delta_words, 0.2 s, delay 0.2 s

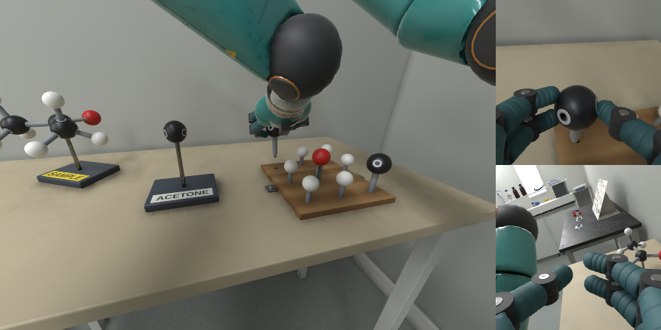R -74 -154 341, -95 16 -28, -22 29 93, 9, tips 0 -14 144, 12 12 146, -12 12 146. L 62 92 413, 4 48 88, 100 -6 -1, 31, tips 0 24 145, 12 -24 146, -12 -24 146. Base. Head 2 24. Camera 1030, 0 40 91, 100 0 0

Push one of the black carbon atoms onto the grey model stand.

R left 3 down 20 away 10 tipnear 1 open 4t500498501i500502501m500502501 L left 60 up 12 near 57 tipnear 16 ccw 22 tipright 21 close 15t500483494i500514496m500514496
